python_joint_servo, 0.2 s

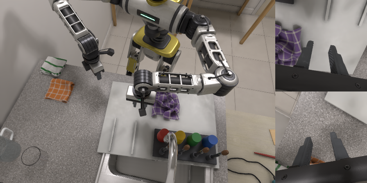R joints 117 28 -115 105 -70 74 -86, 416 -96 276, 0 -1 -100, 43 90 -1, 38. L joints 96 41 -87 100 95 -96 -102, 452 169 291, 1 0 -100, 34 -94 0, 33. Torso joints 428. Base. Camera 730 299 1011, -41 -22 -89, -52 85 3
right.servo_j([2.040, 0.492, -2.005, 1.827, -1.215, 1.297, -1.502])
right.gripper.move(0.038)
left.servo_j([1.674, 0.720, -1.520, 1.740, 1.663, -1.671, -1.773])
left.gripper.move(0.033)
torso.move(0.428)
base.move(0.000, 0.000, 0.000)

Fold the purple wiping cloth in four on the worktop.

right.servo_j([2.038, 0.394, -1.952, 1.847, -1.192, 1.289, -1.520])
left.servo_j([1.696, 0.792, -1.544, 1.772, 1.677, -1.663, -1.813])
torso.move(0.425)
